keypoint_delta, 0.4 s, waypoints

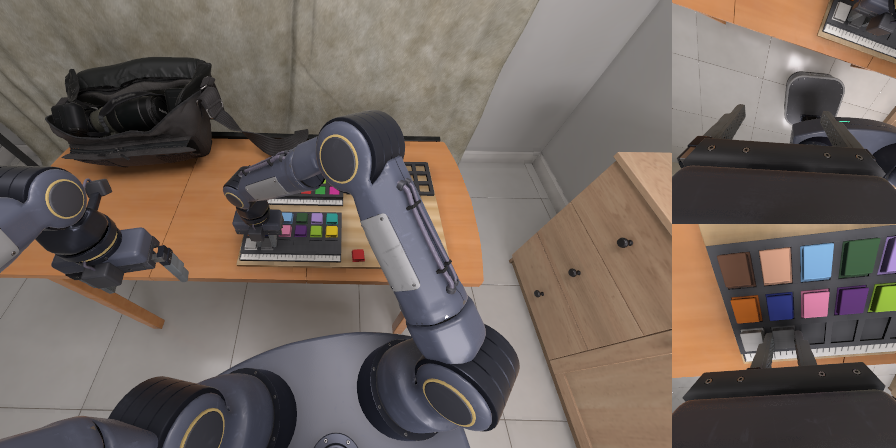R -188 678 391, 0 100 0, 100 0 -2, 29. L -326 465 193, 0 100 0, 99 0 17, 110. Base. Camera 717, 0 83 55, 100 0 0

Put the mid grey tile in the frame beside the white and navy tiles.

R500499500485501500515501499 L500500500 B500500500
